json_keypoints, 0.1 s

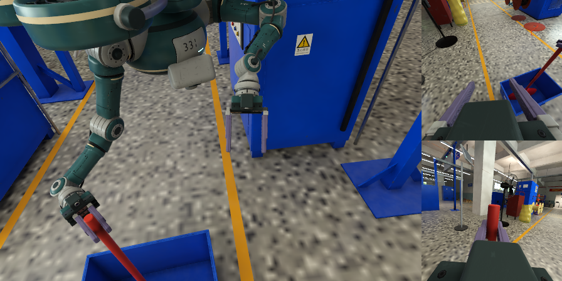R 241 -477 736, 100 -1 9, -1 -100 -1, 22. L 400 -106 812, 43 -65 -62, -83 -56 1, 80. Camera 656 -485 1251, -53 53 -66, 75 65 -9
{"right": {"points": [121.9, -475.6, 726.0, 241.8, -456.5, 736.4, 241.2, -498.2, 736.1]}, "left": {"points": [348.1, -27.9, 886.2, 358.3, -134.2, 812.0, 441.4, -78.6, 811.2]}}

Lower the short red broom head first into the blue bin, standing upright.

{"right": {"points": [121.9, -475.7, 726.1, 241.9, -447.3, 736.6, 241.0, -507.5, 736.0]}, "left": {"points": [348.1, -28.0, 886.1, 358.3, -134.3, 811.9, 441.4, -78.7, 811.1]}}
